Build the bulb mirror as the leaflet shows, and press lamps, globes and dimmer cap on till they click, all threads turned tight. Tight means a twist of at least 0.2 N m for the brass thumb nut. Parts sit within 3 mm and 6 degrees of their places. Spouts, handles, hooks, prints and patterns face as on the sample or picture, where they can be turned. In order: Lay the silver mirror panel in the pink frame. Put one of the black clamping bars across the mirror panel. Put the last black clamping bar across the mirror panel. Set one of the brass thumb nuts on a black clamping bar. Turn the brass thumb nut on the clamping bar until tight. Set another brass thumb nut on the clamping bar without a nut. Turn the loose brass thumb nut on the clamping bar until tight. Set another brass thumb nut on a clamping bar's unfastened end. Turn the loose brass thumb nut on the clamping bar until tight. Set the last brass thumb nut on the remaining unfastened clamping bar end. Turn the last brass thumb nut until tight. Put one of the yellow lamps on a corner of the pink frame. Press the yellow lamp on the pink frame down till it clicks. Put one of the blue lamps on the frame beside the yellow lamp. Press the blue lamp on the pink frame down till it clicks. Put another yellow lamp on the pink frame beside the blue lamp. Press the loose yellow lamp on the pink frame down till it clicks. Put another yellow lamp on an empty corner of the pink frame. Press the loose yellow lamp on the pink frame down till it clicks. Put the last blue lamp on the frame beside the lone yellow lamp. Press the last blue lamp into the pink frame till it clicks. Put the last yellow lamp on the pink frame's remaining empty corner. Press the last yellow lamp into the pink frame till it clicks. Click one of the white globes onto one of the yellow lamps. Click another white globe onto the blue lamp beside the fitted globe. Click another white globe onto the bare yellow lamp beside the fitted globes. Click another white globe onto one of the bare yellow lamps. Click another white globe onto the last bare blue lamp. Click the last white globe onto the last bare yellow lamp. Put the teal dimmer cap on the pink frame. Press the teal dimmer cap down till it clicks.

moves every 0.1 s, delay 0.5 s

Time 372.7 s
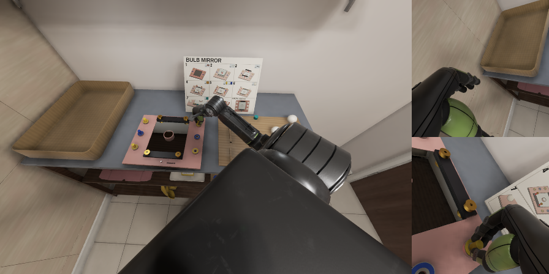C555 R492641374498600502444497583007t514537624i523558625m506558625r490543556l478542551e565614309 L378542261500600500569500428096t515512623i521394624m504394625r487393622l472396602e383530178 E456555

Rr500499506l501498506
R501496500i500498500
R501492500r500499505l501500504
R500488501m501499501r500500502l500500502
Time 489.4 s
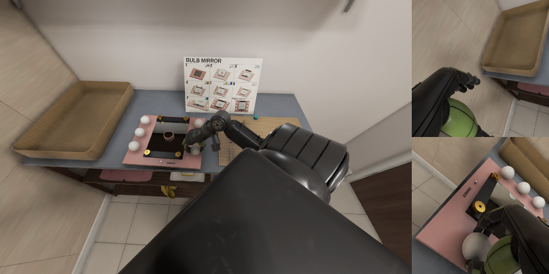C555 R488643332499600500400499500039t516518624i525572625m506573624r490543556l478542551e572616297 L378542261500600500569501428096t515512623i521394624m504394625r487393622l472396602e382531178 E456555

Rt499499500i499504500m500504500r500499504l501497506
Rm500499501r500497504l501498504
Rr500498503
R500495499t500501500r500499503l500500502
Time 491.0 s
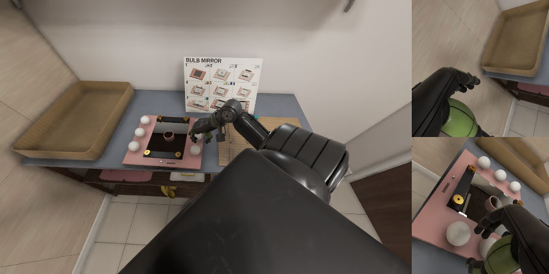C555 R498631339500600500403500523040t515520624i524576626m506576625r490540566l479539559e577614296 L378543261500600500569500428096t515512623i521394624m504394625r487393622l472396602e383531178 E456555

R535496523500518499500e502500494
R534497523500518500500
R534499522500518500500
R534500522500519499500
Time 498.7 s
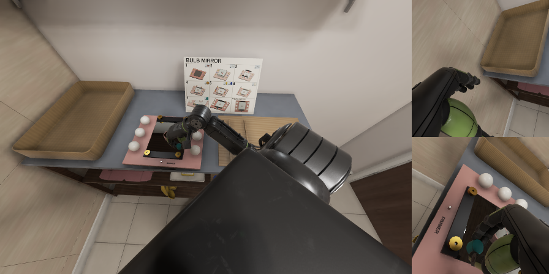C555 R468633331501600500402501519016t515530624i523561625m506561626r490543556l478542551e554620304 L378543261500600500569500428096t515512623i521394624m504394625r487393622l472396602e383531178 E456555

R496502497
hold
hold
R501499500500500500500
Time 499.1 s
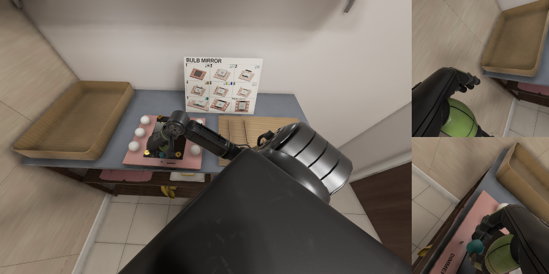C555 R451635321501600500400501498016t515530624i523561625m506561626r490543556l478542551e540621307 L378543261500600500569500428096t515512623i521394624m504394625r487393622l472396602e383531178 E456555

R501499500
hold
hold
hold
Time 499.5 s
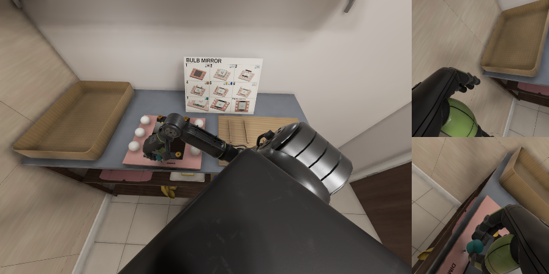C555 R449636320500600500400500496016t515530624i523561625m506561626r490543556l478542551e537621307 L378543261500600500569501428096t515512623i521394624m504394625r487393622l472396602e383531178 E456555

hold
R503499501
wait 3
R502503499
R502507497
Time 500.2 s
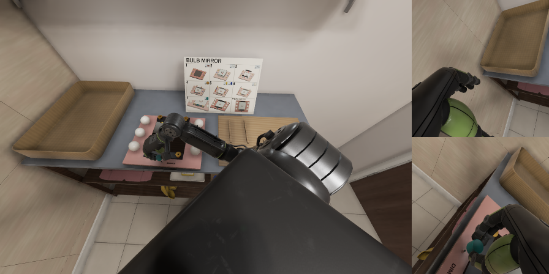C555 R449636320500600500400500496016t515530624i523561625m506561626r490543556l478542551e537621307 L378543261500600500569500428096t515512623i521394624m504394625r487393622l472396602e383531178 E456555

R502510497
R502511498
R502510499
R501508500e501503494
R501506500
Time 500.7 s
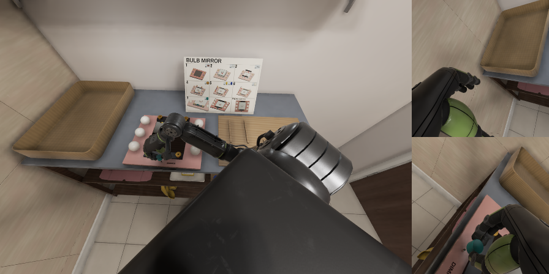C555 R449637320500600500400500496016t515530624i523561625m506561626r490543556l478542551e538621307 L378543261500600500569500428096t515512623i521394624m504394625r487393622l472396602e383531178 E456555

R501504500
Rt501517495m500491496
hold
hold
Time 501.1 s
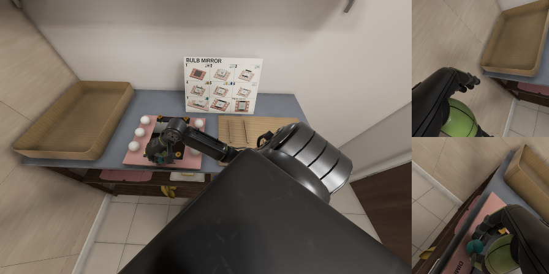C555 R450642319501600500400501496016t515531624i523561625m506561626r490543556l478542551e540622305 L378543261500600500569500428096t515512623i521394624m504394625r487393622l472396602e383531178 E456555

Rt500509498i499495499m500495499
Rt500501500i500501500m499500500
Rt500498500i500502500m500502500
Rt500497500i500504500m500504500
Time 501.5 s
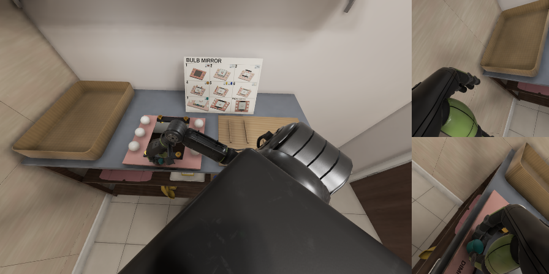C555 R449644319500600500400500496016t515530624i523561625m506561626r490543556l478542551e540622303 L378543261500600500569500428096t515512623i521394624m504394625r487393622l472396602e383531178 E456555

Rt500494500i500507500m500510500r500499502l500499501
Rt500494500i500507500r500496504l500500503
Rt500497500i500504500m500505499r500499505l500499503
Rr500499503l501498506
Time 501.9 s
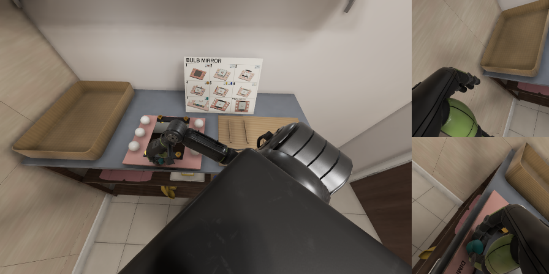C555 R449644319500600500400500496017t515529624i523562625m506561626r490543556l478542551e540622303 L378543261500600500569500428096t515512623i521394624m504394625r487393622l472396602e383531178 E456555

R501497500t500501500r500500506
R501493500l500500503
R500490500r500499504l500500502
R497488500r500500502
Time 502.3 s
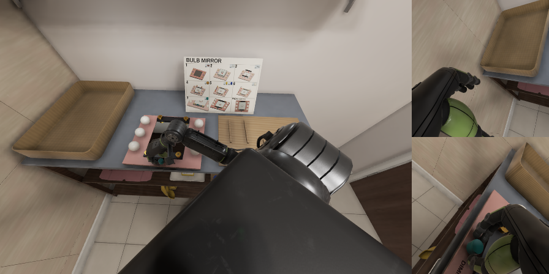C555 R449644319500600500400500496030t515524624i524568625m506569626r490542557l478541552e540622303 L378543261500600500569500428096t515512623i521394624m504394625r487393622l472396602e383531178 E456555

R492490500
R487495500
R487501501l501500501
R492505501500500501500
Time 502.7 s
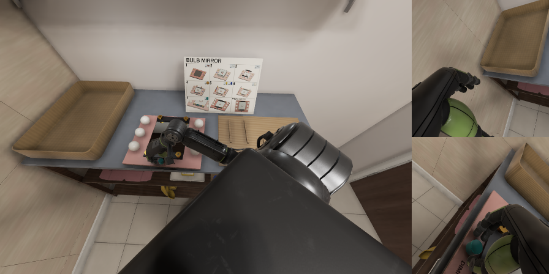C555 R449643319500600500400500496032t515523624i524570625m506570625r490540564l478540558e540622304 L378543261500600500569500428096t515512623i521394624m504394625r487393622l472396602e383531178 E456555

R498509500
R502512500
R504516500
R504518501
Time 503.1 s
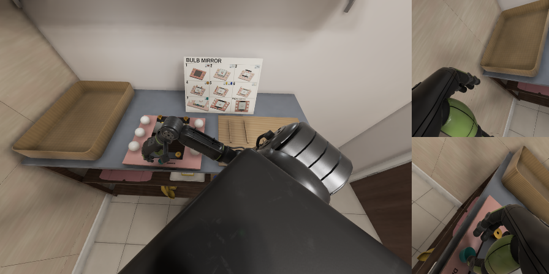C555 R446639319501600500400501496032t515524624i524570625m506570625r490540566l478539559e535622305 L378542261500600500569500428096t515512623i521394624m504394625r487393622l472396602e383531178 E456555

R503519501t500501501
hold
hold
R502507501
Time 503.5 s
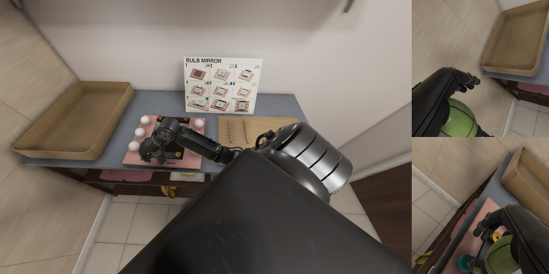C555 R443641320499600500400499496032t515523624i524570625m506570625r490540566l479539560e533622305 L378542261500600500569501428096t515512623i521394624m504394625r487393622l472396602e382531178 E456555

R500497500
R499490500t500500501
R501483500
R504473502
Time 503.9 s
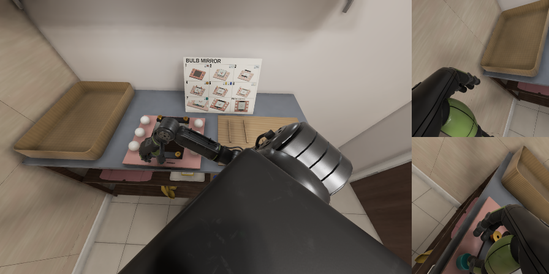C555 R443641320500600500400500497032t515524624i524570625m506570625r490540566l479539560e532622306 L377542261499600501569501428096t515512623i521394624m504394625r487393622l472396602e382531179 E456555

R505464505500502501500t500495499i500505500m500505500
R506459511500503500500t500482499i500517500m500516500
R508458515500504500500t500481499i500519500m500518500e485489516
R509459516500504500500t500485500e486488516
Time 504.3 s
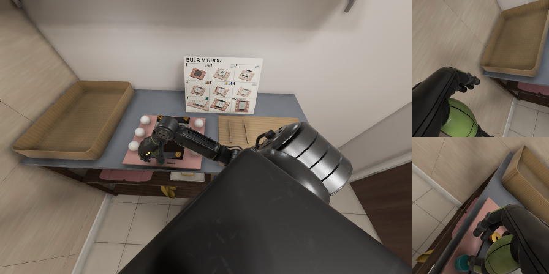C555 R443639319501600500400501496031t515524625i524570625m506570625r490540566l479539560e532621306 L378543261500600500569500428096t515512623i521394624m504394625r487393622l472396602e383531178 E456555

R509461516500504500500e486487517
R508470513499503500500e490488516
R505480508500502500500e497490515
R503490503500501500500e500493510
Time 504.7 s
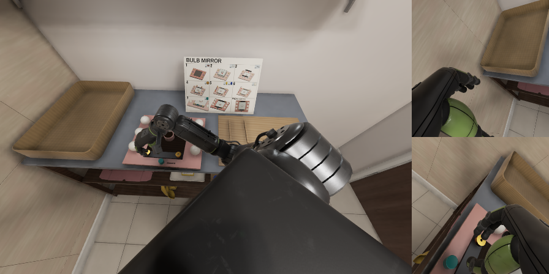C555 R444625322500600500400500499042t515519625i524576626m506576625r490540566l479539560e529618312 L378542261500600500569501428096t515512623i521394624m504394625r487393622l472396602e383531178 E456555

hold
hold
hold
hold
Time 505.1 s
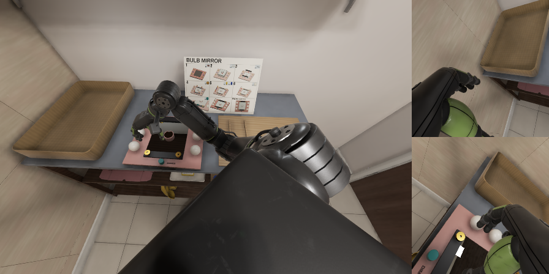C555 R448610328500600500400500505070t515504624i524589625m506589625r490540566l479539560e524613318 L378543261500600500569500428096t515512623i521394624m504394625r487393622l472396602e383531178 E456555

R501499500
hold
hold
hold
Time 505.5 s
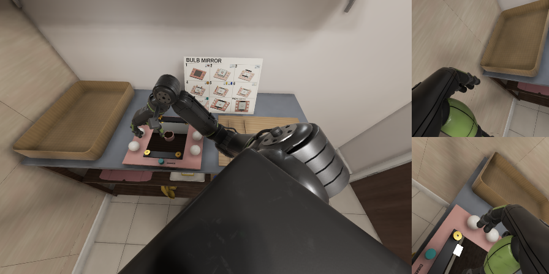C555 R448607329500600500400500506071t515504624i524589625m506589625r490540566l479539560e524611321 L378542261500600500569500428096t515512623i521394624m504394625r487393622l472396602e383531178 E456555

hold
hold
hold
hold
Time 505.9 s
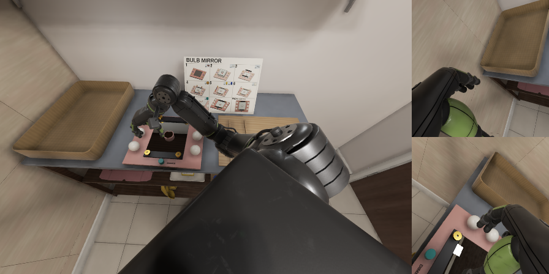C555 R448607329500600500400500506071t515504624i524589625m506589625r490540566l479539560e524611321 L378542261500600500569500428096t515512623i521394624m504394625r487393622l472396602e383531178 E456555

hold
hold
hold
hold
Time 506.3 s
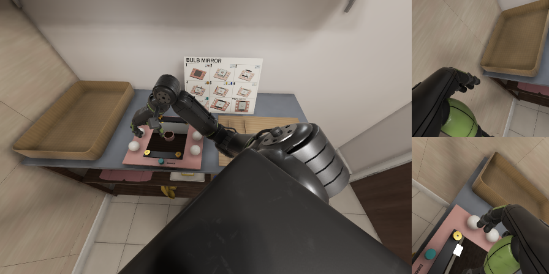C555 R448607329500600500400500506071t515504624i524589625m506589625r490540566l479539560e524611321 L378542261500600500569500428096t515512623i521394624m504394625r487393622l472396602e383531178 E456555

done
